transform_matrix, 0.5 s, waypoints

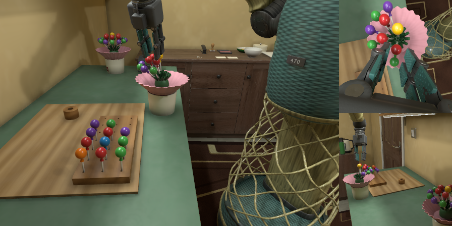R 610 -225 243, -29 -25 -92, -57 82 -4, 29. Camera 917 392 380, -46 -76 -46, -86 51 2
matrix: -0.766 -0.574 -0.289 0.610 -0.519 0.818 -0.249 -0.225 0.379 -0.041 -0.924 0.243; gripper: 0.029

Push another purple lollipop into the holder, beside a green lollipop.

matrix: -0.543 -0.839 0.025 0.738 -0.838 0.541 -0.065 -0.097 0.040 -0.056 -0.998 0.168
